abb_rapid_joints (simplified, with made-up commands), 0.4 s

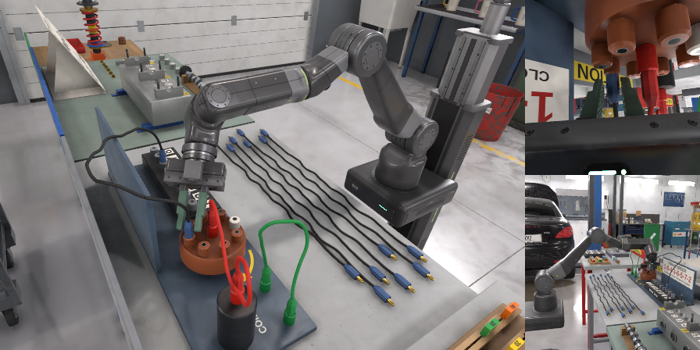R joints 0 56 36 45 61 -68, 847 99 127, 45 63 -64, -82 58 -1, 22. Torso joints 337. Base. Camera 1021 575 590, -47 -68 -57, -84 53 6
MoveAbsJ [-0.4,55.8,36.3,45.1,61.5,-67.5], v10, fine, tool0;
g_MoveTo 21.9;
Set_torso [337.2];
Set_base [0.0,0.0,0.0];

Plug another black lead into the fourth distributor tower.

MoveAbsJ [-0.1,55.3,36.8,45.5,61.6,-67.9], v20, fine, tool0;
g_MoveTo 29.4;
Set_base [0.0,0.3,0.0];
